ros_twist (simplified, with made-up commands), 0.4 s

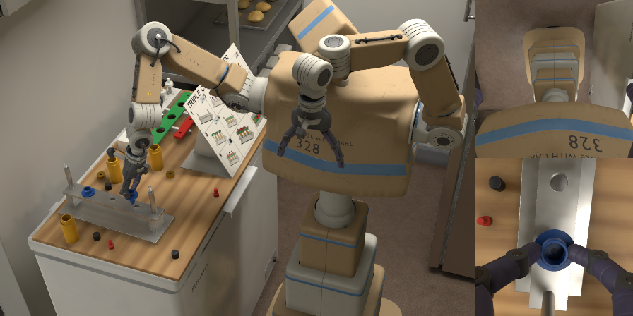R 259 -560 152, -1 -29 -96, -100 1 0, 21, tips 0 -18 146, 0 19 146. L 284 -9 434, 0 0 -100, 0 -100 0, 126, tips 0 75 146, 0 -74 147. Base. Camera 1434 300 1390, -72 -31 -63, -36 93 -5

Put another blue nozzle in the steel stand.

right_twist: {linear: {x: 0.000, y: 0.019, z: -0.060}, angular: {x: 0.00, y: 0.01, z: 0.00}}
right_gripper: {position: 0.006}
right_thumb: {thumb_x: 0.000, thumb_y: 0.000, thumb_z: 0.000}
right_index: {index_x: 0.000, index_y: 0.000, index_z: 0.000}
left_twist: {linear: {x: -0.001, y: -0.001, z: 0.000}, angular: {x: 0.00, y: 0.00, z: 0.00}}
left_gripper: {position: 0.126}
left_thumb: {thumb_x: 0.000, thumb_y: 0.000, thumb_z: 0.000}
left_index: {index_x: 0.000, index_y: 0.000, index_z: 0.000}
cmd_vel: {linear: {x: 0.000, y: 0.000}, angular: {z: 0.000}}
